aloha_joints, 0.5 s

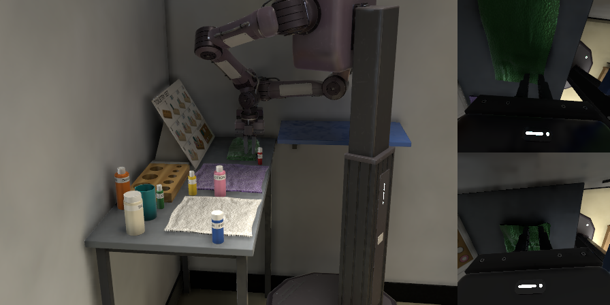R joints 8 0 -17 81 16 -87 61, 487 -149 35, 3 -5 -100, -87 -49 0, 18. L joints 74 10 -121 88 -56 -15 108, 369 21 35, 0 0 -100, -87 -49 0, 18. Torso joints 869. Base. Camera -762 1599 688, 58 -75 -32, -79 -61 -2
[1.294, 0.173, -2.113, 1.535, -0.971, -0.258, 1.877, 0.16, 0.137, 0.001, -0.292, 1.409, 0.278, -1.521, 1.068, 0.17, 0.869, 0.000, 0.000, 0.000]

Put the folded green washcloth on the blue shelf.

[1.314, 0.155, -2.106, 1.604, -1.026, -0.342, 1.964, 0.37, 0.022, 0.013, -0.275, 1.576, 0.284, -1.508, 1.048, 0.37, 0.869, 0.000, 0.000, 0.000]
